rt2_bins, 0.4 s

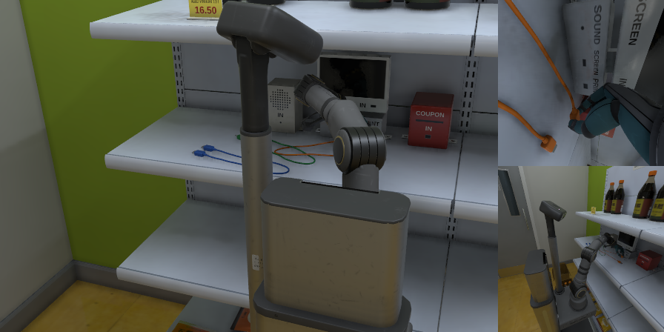R 496 80 41, -5 -68 -73, 100 -8 0, 4, tips 13 28 104, 13 52 105, 6 37 53. Base. Camera -855 -177 593, 83 37 -42, 39 -92 -4

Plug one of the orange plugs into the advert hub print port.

0 115 128 133 125 98 159 255 128 128 128 128 128 128 128 128 128 128 128 128
